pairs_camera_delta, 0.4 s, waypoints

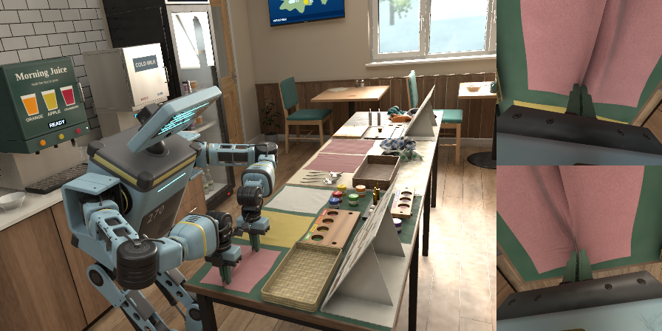R -70 370 1268, 11 94 33, 89 5 -46, 2. L 27 301 1429, 11 94 33, -88 -6 47, 2. Base. Camera 769, -12 -94 -33

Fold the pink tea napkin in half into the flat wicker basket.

R: position x=+0 y=+2 z=+0 rotation rx=+0.1 ry=+0.0 rz=+0.1 grip=+18 | L: position x=+3 y=+2 z=-1 grip=+10
